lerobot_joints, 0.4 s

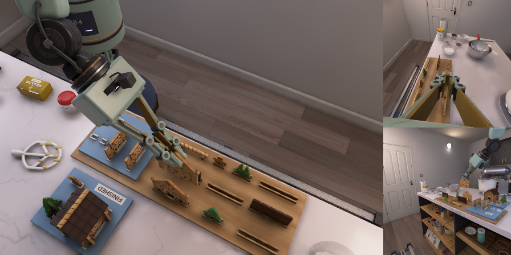R joints -14 40 104 -85 -31 50, 903 398 255, 39 63 -67, 85 -52 1, 7. Torso joints 258. Base. Camera 1246 427 892, -55 2 -84, 4 100 0
{"j1.pos": -14.1, "j2.pos": 40.3, "j3.pos": 104.4, "j4.pos": -84.7, "j5.pos": -30.9, "j6.pos": 50.0, "grip.pos": 4, "t1.pos": 257.7, "forward.pos": 0.0, "left.pos": 0.0, "turn_left.pos": 0.0}

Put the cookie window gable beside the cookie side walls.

{"j1.pos": -8.5, "j2.pos": 36.8, "j3.pos": 113.8, "j4.pos": -83.3, "j5.pos": -34.5, "j6.pos": 41.9, "grip.pos": 4, "t1.pos": 257.7, "forward.pos": 0.0, "left.pos": 0.0, "turn_left.pos": 0.0}
